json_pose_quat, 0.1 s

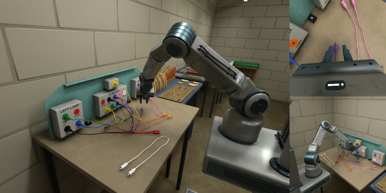R 609 -132 72, 27 -42 -87, -83 -55 1, 30. Base. Camera 173 723 492, 42 -83 -37, -88 -46 4
{"arm": {"position": [0.609, -0.132, 0.072], "rotation": [0.124, 0.851, -0.457, 0.226], "gripper": 0.030}, "base": [0.000, 0.000, 0.000]}

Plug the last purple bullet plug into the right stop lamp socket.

{"arm": {"position": [0.618, -0.132, 0.050], "rotation": [0.140, 0.817, -0.515, 0.216]}}
